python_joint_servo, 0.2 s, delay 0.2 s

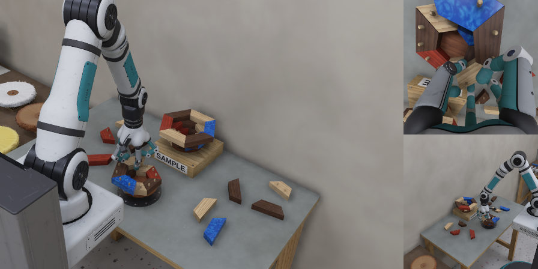R joints -15 27 124 0 28 -41, 474 111 90, 0 0 -100, 56 83 0, 45, tips 0 -26 153, 26 -8 108, 19 27 151, -19 27 150, -25 -9 108. Torso joints 756. Base. Camera -457 -633 1048, 72 38 -58, 52 -85 8
arm.servo_j([-0.261, 0.480, 2.160, -0.007, 0.496, -0.710])
arm.gripper.move(0.045)
arm.move_thumb(0.000, -0.026, 0.153)
arm.move_index(0.026, -0.008, 0.108)
arm.move_middle(0.019, 0.027, 0.151)
arm.move_ring(-0.019, 0.027, 0.150)
arm.move_little(-0.025, -0.009, 0.108)
torso.move(0.756)
base.move(0.000, 0.000, 0.000)

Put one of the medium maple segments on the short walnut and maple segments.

arm.servo_j([-0.261, 0.480, 2.161, -0.007, 0.495, -0.711])
arm.gripper.move(0.055)
arm.move_thumb(0.000, -0.031, 0.152)
arm.move_middle(0.022, 0.031, 0.151)
arm.move_ring(-0.022, 0.031, 0.149)
arm.move_little(-0.026, -0.009, 0.109)
